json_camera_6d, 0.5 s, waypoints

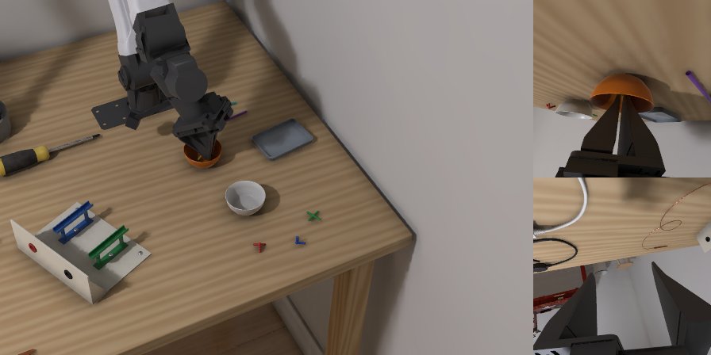R -687 147 1285, 59 75 30, 62 -66 43, 75. L -111 -45 1623, 50 72 48, 37 -68 64, 5. Camera 1167, 2 -69 -73
{"right": {"position": [-0.687, 0.147, 1.285], "rotation": [-0.523, 0.073, 0.849, 0.615, -0.658, 0.435], "gripper": 0.075}, "left": {"position": [-0.111, -0.045, 1.623], "rotation": [-0.782, 0.141, 0.608, 0.371, -0.677, 0.635], "gripper": 0.005}}

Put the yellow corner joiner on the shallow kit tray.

{"right": {"position": [-0.687, 0.147, 1.285], "rotation": [-0.523, 0.073, 0.849, 0.615, -0.658, 0.435], "gripper": 0.075}, "left": {"position": [-0.113, -0.050, 1.622], "rotation": [-0.786, 0.130, 0.605, 0.371, -0.684, 0.628], "gripper": 0.004}}
